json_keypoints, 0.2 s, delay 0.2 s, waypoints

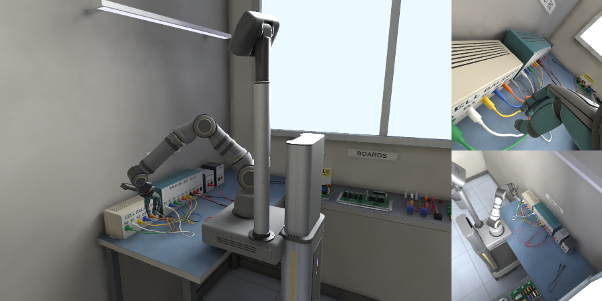R 436 179 107, 10 8 -99, 6 -100 -7, 17, tips 13 25 104, 17 55 106, 3 55 105. Base. Camera -428 993 625, 50 -84 -22, -86 -51 -2
{"arm": {"points": [423.0, 170.2, 225.8, 434.5, 197.9, 108.1, 436.7, 161.0, 105.5], "thumb": [12.9, 25.2, 103.9], "index": [17.4, 54.8, 105.7], "middle": [3.2, 55.0, 105.1]}, "base": [0.0, 0.0, 0.000]}

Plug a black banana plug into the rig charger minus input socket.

{"arm": {"points": [424.7, 10.9, 251.2, 434.9, 38.2, 133.2, 438.8, 0.0, 131.0], "thumb": [12.9, 23.9, 104.1], "index": [17.4, 54.8, 105.9], "middle": [2.9, 55.4, 105.1]}, "base": [0.2, 0.6, 0.000]}
